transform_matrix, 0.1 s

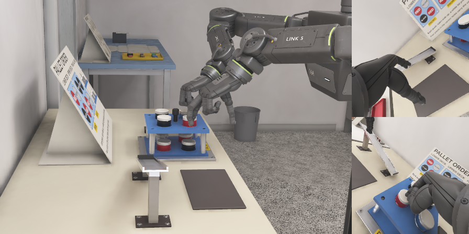R 502 18 119, 16 25 -96, 92 30 24, 0, tips 17 37 67, 14 41 105, 5 37 62, -8 34 55, -19 33 51. L 488 265 168, 0 0 -100, -100 0 0, 81, tips 13 10 103, 20 -88 105, 5 -89 105, -8 -34 55, -18 -33 50. Camera 705 1355 476, -12 -96 -26, -99 11 3
right matrix: -0.347 0.923 0.165 0.502 0.921 0.302 0.245 0.018 0.177 0.237 -0.955 0.119; gripper: 0.000; thumb: 0.017 0.037 0.067; index: 0.014 0.041 0.105; middle: 0.005 0.037 0.062; ring: -0.008 0.034 0.055; little: -0.019 0.033 0.051
left matrix: 0.001 -1.000 0.005 0.488 -1.000 -0.001 0.001 0.265 -0.001 -0.005 -1.000 0.168; gripper: 0.081; thumb: 0.013 0.010 0.103; index: 0.020 -0.088 0.105; middle: 0.005 -0.089 0.105; ring: -0.008 -0.034 0.055; little: -0.018 -0.033 0.050

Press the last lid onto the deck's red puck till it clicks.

right matrix: -0.344 0.927 0.150 0.504 0.923 0.305 0.236 0.017 0.173 0.220 -0.960 0.105; thumb: 0.017 0.038 0.068; index: 0.015 0.041 0.105; little: -0.019 0.033 0.050
left matrix: 0.001 -1.000 0.002 0.491 -1.000 -0.001 0.000 0.265 0.000 -0.002 -1.000 0.166; thumb: 0.013 0.010 0.104; index: 0.020 -0.089 0.105; little: -0.018 -0.033 0.049
